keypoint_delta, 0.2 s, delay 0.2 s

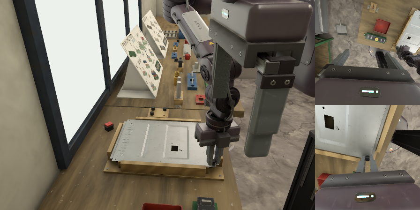R 157 483 548, 0 100 0, 98 0 22, 13. L 87 143 243, 0 100 0, -7 0 100, 110. Base. Camera 1391, 0 48 88, 100 1 0

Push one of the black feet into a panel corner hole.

R500514500513500503488500498 L501500501499499499499499499 B500500500
